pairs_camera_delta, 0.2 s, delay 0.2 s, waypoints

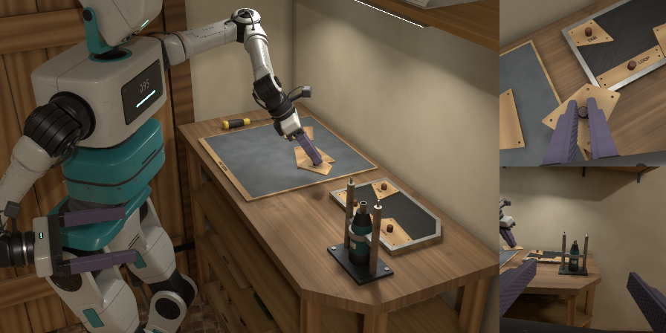R -244 131 1171, 95 -12 30, 32 50 -80, 128. L 189 -24 1696, 55 71 43, 5 49 -87, 14. Camera 925, -3 -87 -49

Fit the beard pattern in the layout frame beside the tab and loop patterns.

R: position x=+0 y=+0 z=+0 rotation rx=+0.0 ry=-0.4 rz=-0.3 | L: position x=+70 y=+16 z=-20 rotation rx=+0.4 ry=+14.7 rz=+8.1 grip=-14
